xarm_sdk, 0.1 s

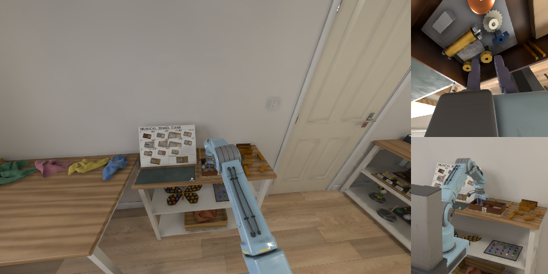R 731 70 852, 0 0 -100, -37 -93 0, 25. Base. Camera 29 176 1535, 85 -8 -52, -10 -100 0
arm.set_servo_cartesian([730.9, 70.4, 852.1, -179.7, -0.1, -22.0])
arm.set_gripper_position(290)
base.move(0.0, 0.0, 0.0)

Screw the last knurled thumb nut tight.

arm.set_servo_cartesian([724.7, 70.6, 852.1, -179.7, -0.3, 6.9])
base.move(0.0, 0.1, 0.0)
